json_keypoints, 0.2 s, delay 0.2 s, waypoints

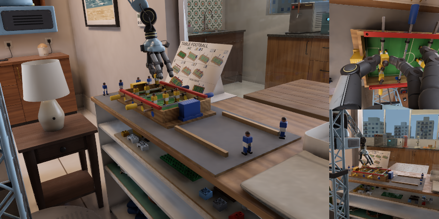R 666 143 138, 1 -12 -99, 6 -99 12, 15, tips 0 -19 175, 30 95 176, 0 19 177, -30 97 176. Base. Camera 53 -1098 420, 44 84 -32, 88 -48 -6
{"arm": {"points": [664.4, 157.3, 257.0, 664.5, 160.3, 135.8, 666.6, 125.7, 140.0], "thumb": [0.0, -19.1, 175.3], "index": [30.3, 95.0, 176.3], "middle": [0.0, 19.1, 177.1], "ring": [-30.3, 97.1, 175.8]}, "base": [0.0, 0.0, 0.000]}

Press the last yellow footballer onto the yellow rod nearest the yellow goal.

{"arm": {"points": [664.2, 157.8, 254.9, 665.0, 153.2, 134.6, 666.2, 132.7, 137.2], "thumb": [0.0, -1.2, 167.4], "index": [30.3, 95.8, 175.8], "middle": [0.0, -7.8, 164.7], "ring": [-30.3, 96.7, 176.0]}}
